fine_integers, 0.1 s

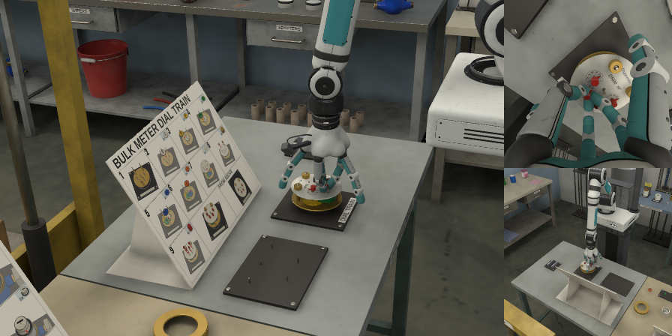R 396 87 73, 0 0 -100, -2 -100 0, 5, tips 0 -10 145, 90 -29 145, 5 8 145, -6 10 145, -90 -29 145. Base. Camera -24 1389 852, 37 -80 -47, -92 -40 -4
39586,8668,7256,-31410,306,34,478,0,-1005,14502,9023,-2923,14474,518,836,14479,-554,983,14530,-9043,-2925,14481,0,0,0

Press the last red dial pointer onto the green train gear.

39475,8710,6781,-31410,307,78,354,0,1065,13008,9006,-2911,14487,-482,-664,13379,446,-817,13230,-8943,-2925,14481,-8,16,1
